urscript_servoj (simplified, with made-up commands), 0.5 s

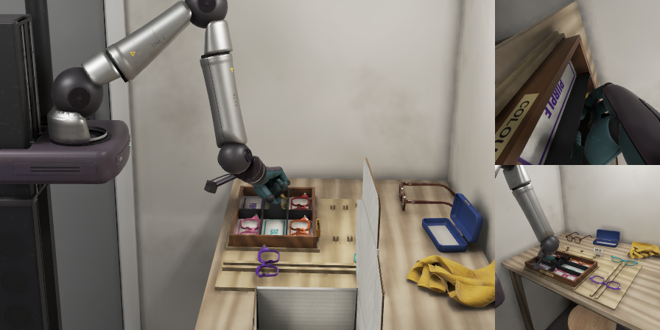R joints -16 59 -17 114 -56 -58 -25, 526 121 18, 57 3 -82, 6 100 8, 9, tips 17 30 107, 18 63 109, 6 44 67, -10 42 59, -22 40 54. Torso joints 725. Base. Camera 469 -1728 731, -1 95 -31, 100 1 -1
servoj([-0.2728, 1.0217, -0.3048, 1.9814, -0.9741, -1.0190, -0.4437])
rq_move(231)
set_thumb([0.017, 0.030, 0.107])
set_index([0.018, 0.063, 0.109])
set_middle([0.006, 0.044, 0.067])
set_ring([-0.010, 0.042, 0.059])
set_little([-0.022, 0.040, 0.054])
set_torso([0.725])
set_base([0.000, 0.000, 0.0000])

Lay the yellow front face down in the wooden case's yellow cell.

servoj([-0.2724, 1.0211, -0.3053, 1.9798, -0.9765, -1.0177, -0.4405])
rq_move(212)
set_thumb([0.017, 0.024, 0.107])
set_index([0.017, 0.069, 0.108])
set_middle([0.006, 0.044, 0.068])
set_ring([-0.010, 0.042, 0.060])
set_little([-0.021, 0.040, 0.054])
